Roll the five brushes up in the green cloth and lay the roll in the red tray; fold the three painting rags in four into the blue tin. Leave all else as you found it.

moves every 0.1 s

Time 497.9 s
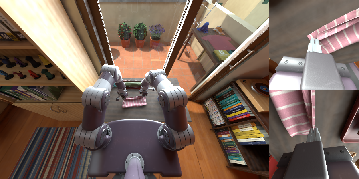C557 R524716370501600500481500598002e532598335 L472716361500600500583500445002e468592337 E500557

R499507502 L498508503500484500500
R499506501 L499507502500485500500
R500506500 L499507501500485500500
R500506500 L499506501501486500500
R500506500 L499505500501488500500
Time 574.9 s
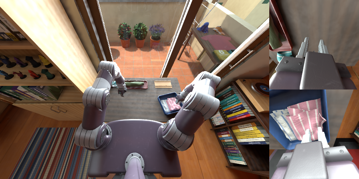C557 R609707348500600500598500519024e589590321 L471708369500600500475500403034e466588339 E500557

R489482495500498500500
R489481495500497500500
R489482495
R489483496500498500500
R491485496500498500500
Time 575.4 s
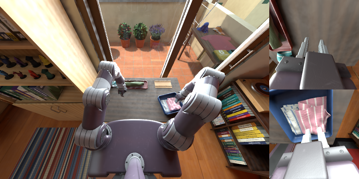C557 R604699347500600500597500524024e585581319 L471708369500600500475500403034e466588339 E500557

R493489497
R496493498
hold
R499498499
hold
hold
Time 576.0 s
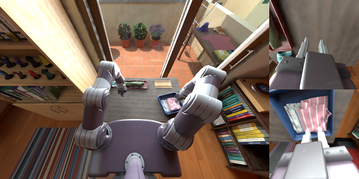C557 R602696346500600500597500524024e584578318 L471708369500600500475500403034e466588339 E500557

R492497500500496500522 L497496501500496500512
R485495502500492500500 L494494504501493500500
R482495503500490500500 L493493505501491499500
R482495503500491500500 L493493505501491499500
R483494503500491500500 L493492505501491500500
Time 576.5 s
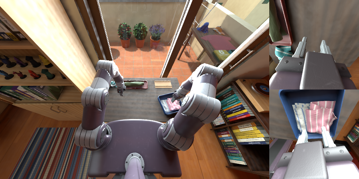C557 R595694348500600500593500538046e580576319 L468705372500600501488501401046e464586339 E500557

R483494503500491500500 L493492505501491500500
R483495503500491500500 L494492504500491500500
R482495503500491501500 L494493504500491500500
R482495503500490501500 L493493505501491500500
R483494503500490500500 L493493505501491500500
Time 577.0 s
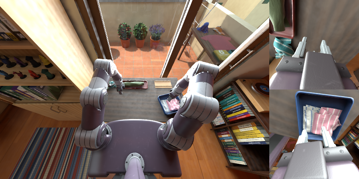C557 R586692350500600499585500553046e574573320 L465702375500600502505502400046e462584338 E500557

R483494503501491500500 L494492505501492500500
R483494503501491500500 L494492505501492500500
R483495502500491500500 L493492505501491499500
R482495503500491500500 L493493505500491499500
R482495503500491501500 L493493505500491500500
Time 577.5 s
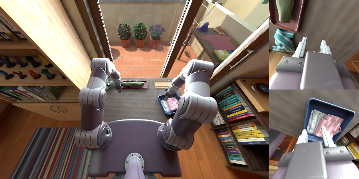C557 R577690352501600500575500566046e568571321 L462698378500600503521503402046e460582338 E500557

R482496503500490501500 L493494505500491500500
R482497502500490500500 L493495506501490500500
R482499502500490500500 L492496507501489499500
R481500502500490500500 L491496508501488499500
R481500503500489500500 L490496509501488499500
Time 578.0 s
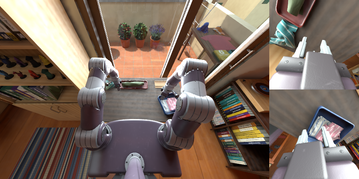C557 R568689353501600500561500579046e562570322 L458696382500600504540504408046e457582338 E500557

R481500502500489501500 L490496509501488500500
R481500502500490501500 L490497509501488500500
R480500502500490500500 L491497509501489499500
R480500502501489500500 L491497509501489499500
R481500502501489500500 L490496509501488499500
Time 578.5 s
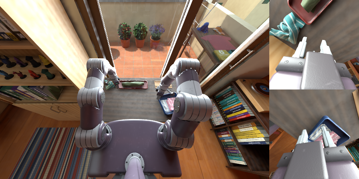C557 R558690355501600500544500590046e555570323 L453695387500600505558504419046e454583339 E500557

R481501502500490501500 L491496509501488499500
R481501502500490501500 L491497509501488499500
R481500502500489500500 L491498509501488500500
R481500502500489500500 L490497509501488500500
R481500502500489500500 L491496509501489499500
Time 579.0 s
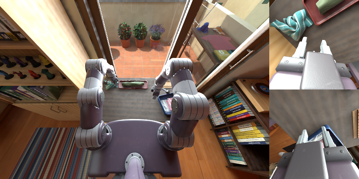C557 R548691356501600500526500596046e549571324 L448694392500600507575505434046e451585340 E500557

R481500502500489501500 L491496508501489499500
R481500502500489501500 L491496509501488499500
R481501502500490500500 L491497509501488499500
R481501502500490500500 L491497509501488499500
R483500502500490501500 L491497508501489500500
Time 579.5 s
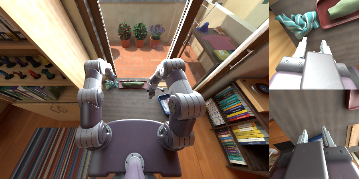C557 R538691358501600499507501600046e542573325 L444693398500600508587504451046e448588341 E500557

R485500501500491501500 L492497507500491500500
R490500501501494500500 L495498504500494500500
R494500500501497500500 L498498502501496500500
hold
R500499499
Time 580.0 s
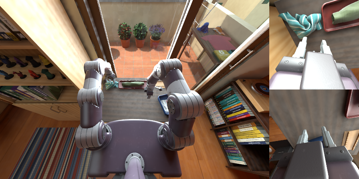C557 R534691358500600500499500600046e539573325 L442692399499600509591504459046e447589341 E500557

hold
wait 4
R501499498
hold
hold
hold
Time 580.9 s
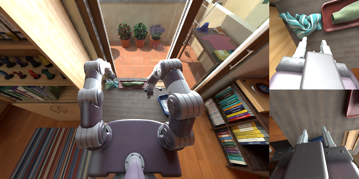C557 R534691358500600500500500600046e539573325 L442692399499600509591504459046e447589341 E500557

L501501500500492499493
L501503500500485498500
L501504500500482498494
L501504500500481498500
L502504500501481498500
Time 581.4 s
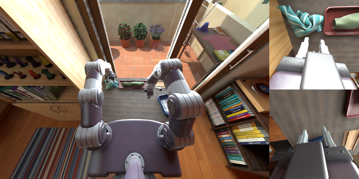C557 R534691358500600500500500600046e539573325 L442694400500600508598502482035e447591342 E500557

L502504500501482498500
L502504500501482498500
L502504501500481498500
L502504501500481498500
L501504500501482498500
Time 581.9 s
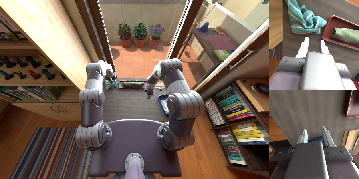C557 R534691358500600500500500600046e539573325 L443697401500600509599498516035e448594343 E500557

L501503500501482498500
L501504500501482498500
L502504500500481498500
L502504500500481498500
L502505500500482498500
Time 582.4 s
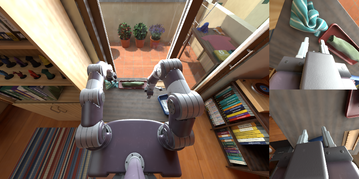C557 R534691358500600500500500600046e539573325 L443699401500600510587495548035e448596343 E500557

L502505500500482498500
L501505500500482498500
L501505499501482498500
L501505499501481498500
L502505499500481498500
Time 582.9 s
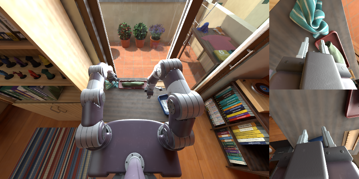C557 R534691358500600500500500600046e539573325 L444703402500599510566492575035e448599344 E500557

L502506499500482498500
L502506500500482498500
L502505500500482498500
L501505499500482498500
L501505499500482498500
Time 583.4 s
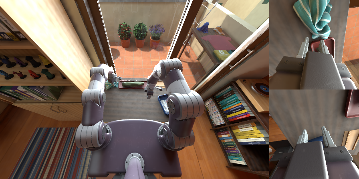C557 R534691358500600500500500600046e539573325 L445706402500600510537491592035e449602344 E500557

L501505499500482498500
L502505500501483498500
L502504500501485499500
L501503499500489499500
L500501499500494499500
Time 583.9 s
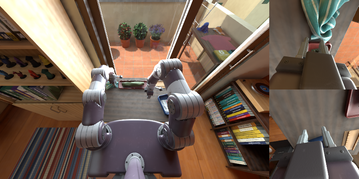C557 R534691358500600500500500600046e539573325 L445709402500599510510490599035e449605344 E500557

hold
hold
hold
L502503500500499500500
L503508500500498500500
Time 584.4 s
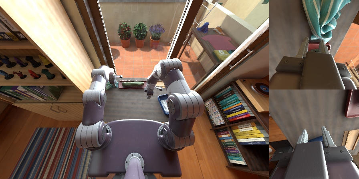C557 R534691358500600500500500600046e539573325 L446710403500600510507490599035e449606345 E500557

L504510500499498500500
L504510501499498500500
L503510501500497500500
L503510500500497500500
L502505500
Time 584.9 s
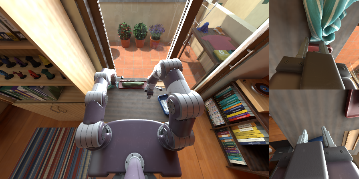C557 R534691358500600500500500600046e539573325 L447716403500600508502492600035e450613345 E500557

hold
hold
L500499499
L500500499
L500503499
L500505499
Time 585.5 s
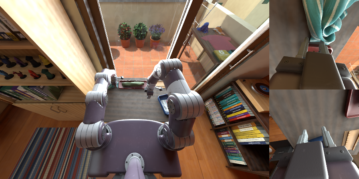C557 R534691358500600500500500600046e539573325 L447717404500600509502491600035e450615345 E500557

L501507499
L501508499
L500507499
L500506498
L500505499
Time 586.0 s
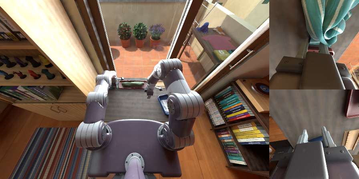C557 R534691358500600500500500600046e539573325 L447721404500600509502491600035e450620345 E500557

L500504499
L500503498
L500502499
L501502499
L501502499
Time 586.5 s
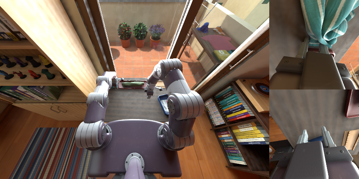C557 R534691358500600500500500600046e539573325 L447723404500600509502491600035e450622344 E500557

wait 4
L500501498
hold
hold
L500501498500500500497
hold
L500501499500500500497
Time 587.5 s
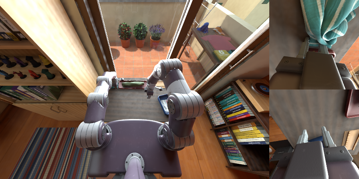C557 R534691359500600500500500600046e539573325 L447724404500600509503491600033e450623345 E500557

R500500500 L500501499
L500501499500500500497
hold
L500501499500500500497
hold
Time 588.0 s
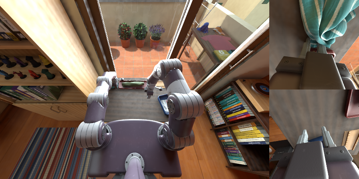C557 R534691359500600500500500600046e539573325 L447724404500600509503491600025e450623344 E500557

L500501498500500500497
hold
L500501498500500500497
hold
L500501498499500499497
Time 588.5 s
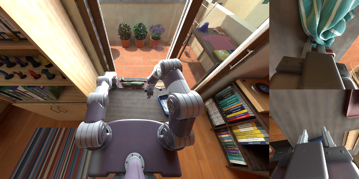C557 R534691359500600500500500600046e539573325 L447724404500600509503491600020e450623344 E500557

hold
R500499499 L500501498500500500497
hold
L500501497500500500497
hold
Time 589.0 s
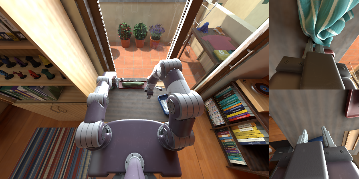C557 R534691359500600500500500600046e539573325 L447724404500600509503491600013e450623344 E500557

L500501497499500500497
hold
L500501497499500500497
hold
hold
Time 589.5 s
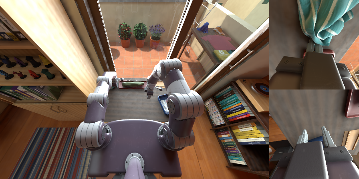C557 R534691359500600500500500600046e539573325 L447723404500600509503491600007e450623344 E500557

hold
hold
L500502497500499499497
hold
L501502498
hold
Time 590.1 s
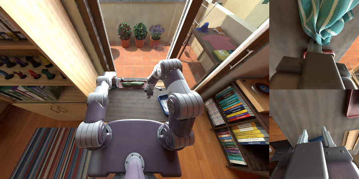C557 R534691359500600500500500600046e539573325 L447723404500600509502491600003e450623345 E500557

L500502498499500500497
hold
hold
L500498497500500500504
L500495496
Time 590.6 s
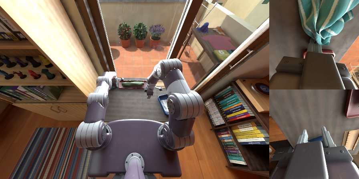C557 R534691359500600500500500600046e539573325 L447723404500600509502491600003e450623344 E500557

L499493496
L499491497
L499490497
L499489497
L499490496
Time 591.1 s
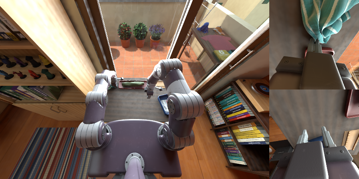C557 R534691358500600500500500600046e539573325 L447719403500600509502491600003e450616345 E500557

L498490496
L498489496
L498488494
L498487494
L498487493
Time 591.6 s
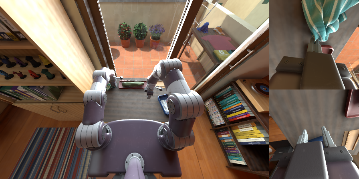C557 R534691358500600500500500600046e539573325 L446714400500600509502491600003e449609344 E500557

L498487493
L498488493
L498493495
L499497497
hold
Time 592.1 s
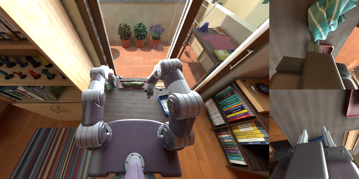C557 R534691358500600500500500600046e539573325 L444710398500600508502492600003e449603344 E500557

hold
R501499499 L499491498500507501500
R502498499 L498484497500514501500
R503498499 L497481496500517501500
R503498499 L497481495500517502500
